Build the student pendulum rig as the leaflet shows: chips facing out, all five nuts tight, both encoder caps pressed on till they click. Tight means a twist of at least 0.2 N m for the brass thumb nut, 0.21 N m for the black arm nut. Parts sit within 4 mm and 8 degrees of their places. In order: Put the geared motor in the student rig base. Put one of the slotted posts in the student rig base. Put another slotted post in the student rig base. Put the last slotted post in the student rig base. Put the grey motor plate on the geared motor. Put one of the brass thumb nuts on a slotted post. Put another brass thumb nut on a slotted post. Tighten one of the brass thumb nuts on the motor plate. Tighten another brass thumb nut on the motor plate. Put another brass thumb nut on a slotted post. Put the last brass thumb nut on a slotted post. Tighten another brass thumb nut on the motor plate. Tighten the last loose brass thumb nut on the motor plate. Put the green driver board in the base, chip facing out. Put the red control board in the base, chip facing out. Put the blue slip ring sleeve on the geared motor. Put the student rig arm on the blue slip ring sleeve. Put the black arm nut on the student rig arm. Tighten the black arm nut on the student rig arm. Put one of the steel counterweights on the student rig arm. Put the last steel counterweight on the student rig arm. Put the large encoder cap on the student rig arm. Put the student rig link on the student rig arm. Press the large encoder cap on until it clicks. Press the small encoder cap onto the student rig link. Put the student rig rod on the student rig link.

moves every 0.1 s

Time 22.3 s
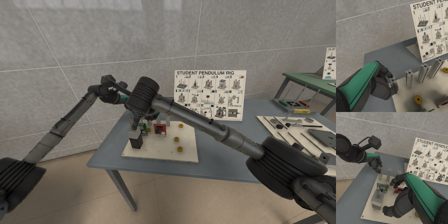C535 R471569335460591512528500596061t515508624i524585626m506585625r490540566l479539560e559559281 L456589375542591494489499401006t515469624i516439626m506456571r490460563l479460557e406568277 E506521

Li502517494m500500497r500500497l500500498
L501498500m500500497r500500497l500500498
L500494500
L500490499m500500497r500499497l500499498
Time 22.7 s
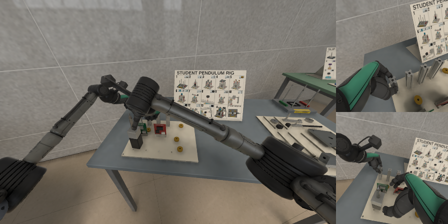C535 R471569335460591512528500596061t515508624i524585626m506585625r490540566l479539560e559559281 L456588375542591494488499401006t515469624i516439626m506456568r490460560l479460554e406568277 E506521

L500486499
L500483500t502484495m500500497r500499498l500499498
L500481500
L500482500m500499498r500499499l500499499
